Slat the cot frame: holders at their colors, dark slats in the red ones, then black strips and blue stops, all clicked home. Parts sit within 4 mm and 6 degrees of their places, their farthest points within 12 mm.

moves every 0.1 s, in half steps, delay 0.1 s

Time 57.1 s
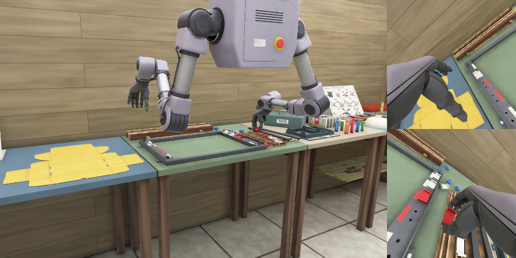C513 R594593674498600504472495596039t515519624i523574625m505574625r488541558l473538553e639545574 L440551595500600500546500411096t515512623i526395624m505394625r484394622l460398603e484551518

R400500539500538498500r500501498l500501498
R400500537500536500500
R420500530500528500500
R449500519500518498500
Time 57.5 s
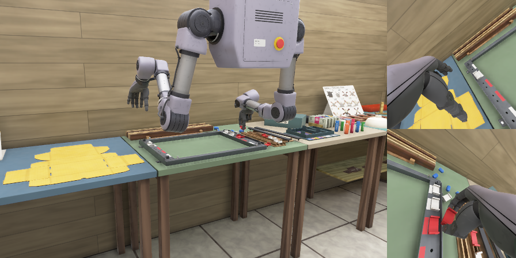C513 R573593682499600504498496600039t515519624i523574625m505574625r488542556l472539551e604553578 L440551595500600500546500411096t515512623i526395624m505394625r484394622l460398603e484551518

R478500509
R492500502500502500500
hold
R500500500
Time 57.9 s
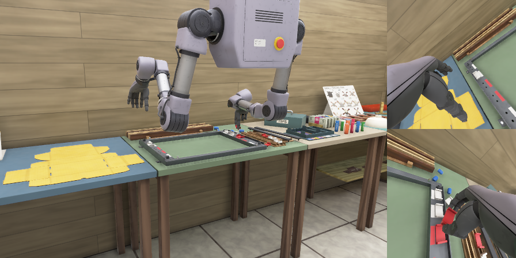C513 R569593684500600504504496600039t515519624i523574625m505574625r488542556l472539551e594552581 L440551595500600500546500411096t515512623i526395624m505394625r484394622l460398603e483551517

B500501501
B499507507
B497517518
B494529531
B491540543
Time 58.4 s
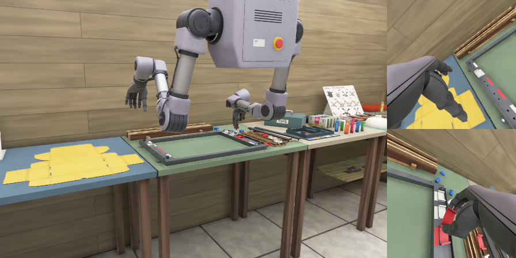C513 R563593683500600504502496600039t515519624i523574625m505574625r488542556l472539551e591552580 L437551591500600500548500413096t515512623i526395624m505394625r484394622l460398603e481551514

B488550554
B486557561
B484563567
B483565570
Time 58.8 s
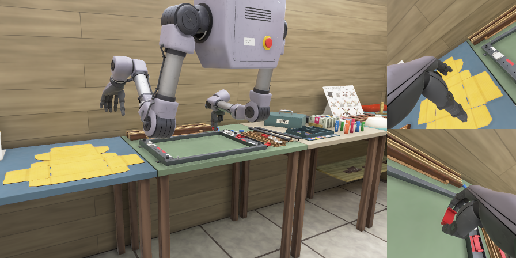C513 R532593671500600504489496599039t515519624i523574625m505574625r488542556l472539551e569552571 L418551564500600500559500419096t515512623i526395624m505394625r484394622l460398603e470551490

B483564570
B484561566
B486556561
B488549554
